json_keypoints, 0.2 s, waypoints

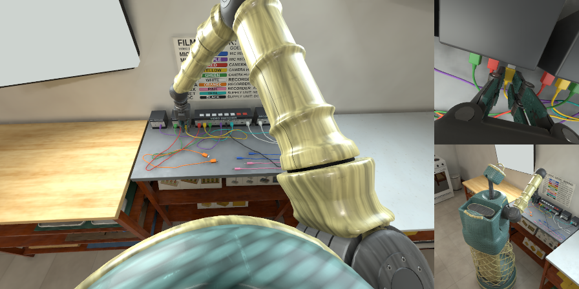R 837 -153 48, 2 0 -100, -36 -93 0, 17. Base. Head -24 49. Camera 122 -32 703, 60 -27 -75, -40 -91 0
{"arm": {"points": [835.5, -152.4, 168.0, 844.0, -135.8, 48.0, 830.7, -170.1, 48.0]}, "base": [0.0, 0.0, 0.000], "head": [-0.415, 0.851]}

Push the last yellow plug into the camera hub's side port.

{"arm": {"points": [844.7, -156.5, 168.0, 850.1, -147.7, 48.0, 842.9, -166.3, 48.0]}, "head": [-0.403, 0.851]}
